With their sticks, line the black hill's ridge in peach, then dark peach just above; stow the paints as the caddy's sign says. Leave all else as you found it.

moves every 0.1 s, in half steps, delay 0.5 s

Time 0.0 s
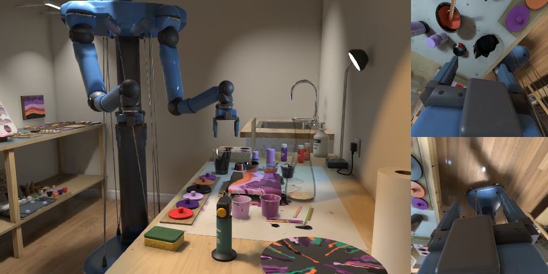C509 R424561581500600500402500481094e374517641 L525561644500600500402500481094e463527687

hold
R482500502 L502498505498494499500
R456502503 L507494511496486499500
R428504504497500501500 L513490517492478497500
R404504506496500501500 L517486523489472496500
R393504508 L518484526489468496500
R391506508497500501500 L520486526489466496500
R392506506 L522486527489466494500
R392506506497500501500 L522488527489466494500
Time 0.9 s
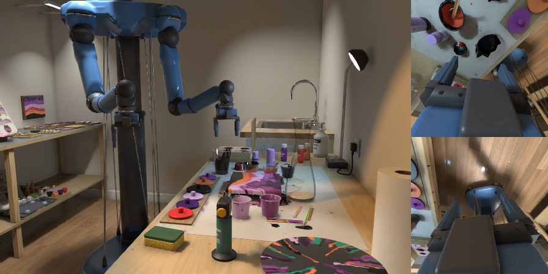C509 R418561582500600500402500481094e371519643 L527561645501600498403500474094e462527688

R392504506497500503500 L523486525490466492500
R389504507 L522486527492466493500
R389504507 L522486527493466491500
R391504508497500501500 L523486530493466491500
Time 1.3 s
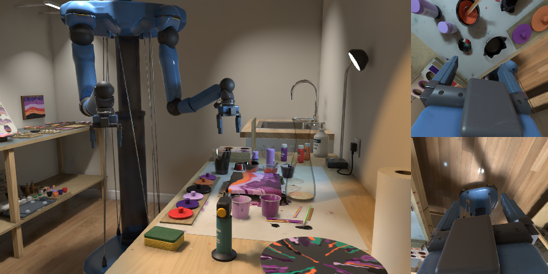C509 R392562583500600497402499481094e357525653 L531557652506599489414500448094e460527690

R392504506497500503500 L523484530493466491500
R390502505 L524484528493466489500
R389502507 L524486528493466489500
R389502507 L523486530493468489500
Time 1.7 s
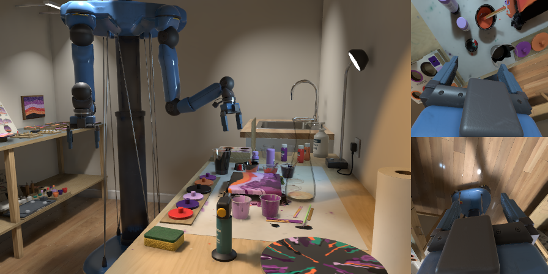C509 R371563584499600496402498481094e351526660 L536555657514598485429500430094e459527692

R389500507 L523486532496468488500
R391498508 L523484530496466488500
R391496508502500501500 L523484532498466489500
R391494508504500501500 L523486532498466489500
